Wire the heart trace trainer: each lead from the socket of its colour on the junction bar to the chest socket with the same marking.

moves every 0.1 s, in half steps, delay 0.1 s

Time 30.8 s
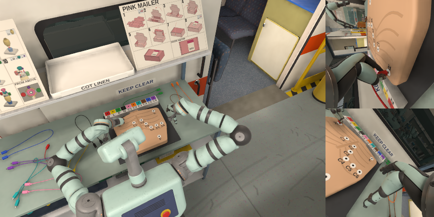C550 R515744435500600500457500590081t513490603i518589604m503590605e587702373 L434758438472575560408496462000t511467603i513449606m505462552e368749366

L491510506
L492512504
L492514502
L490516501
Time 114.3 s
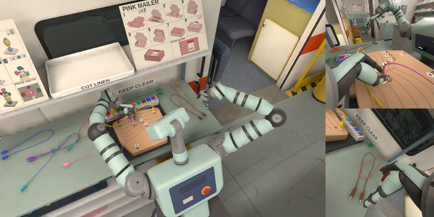C550 R562741458500600500457500590081t513490603i518589604m503590605e635703397 L457756441527571436408501462002t513472604i514453605m505462553e423716390

L499506497
L499504497
hold
hold
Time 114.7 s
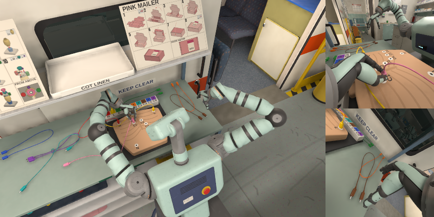C550 R562741458500600500457500590081t513490603i518589604m503590605e635703397 L457756441527571436408501462002t514472604i514453605m505462553e423716390

R499496497 Lt505475489i505525487
L498502496t506465480i508534476
L498504496t506464479i508536475
L498506496t506463477i509537474
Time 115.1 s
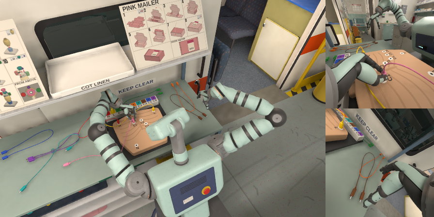C550 R562741458500600500457500590081t513490603i518589604m503590605e635703397 L457757441527571436408501462002t514472604i514453605m505462553e423717390

L496510495
L496512495500500500500
L496512495
L496512495
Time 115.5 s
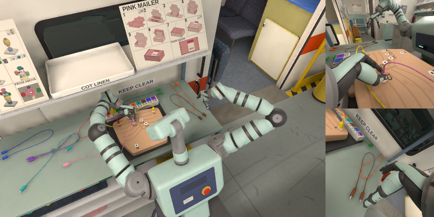C550 R562741458500600500457500590081t513490603i518589604m503590605e635703397 L457758441528571436408502462001t515471603i514452605m505462553e422717390

Lt505464479
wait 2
L496502495t503472486i506531482
L496498495t501490497i502512496
L496496495t500501500i500499500
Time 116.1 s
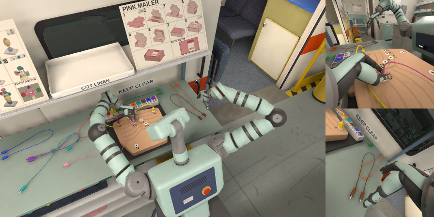C550 R562741458500600500457500590081t513490603i518589604m503590605e635703397 L457758441528571436408502462001t515470603i514452606m505462553e422718390

L496492495t500501500
L496478495t500502499i499499499
L496454499t501502499i500500499
L494418506504500498500t500506500i500496499m500500501
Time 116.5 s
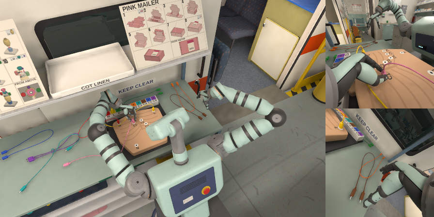C550 R562741458500600500457500590081t513490603i518589604m503590605e635703397 L456756441528571435408501462004t514472603i513448606m505462553e422717390

L492394509509500494500t499508501i500492500m500500502
L479410513522498486500m500501506
L468442515536494479500m500500505
L461472515546490475500t499502501m500500505
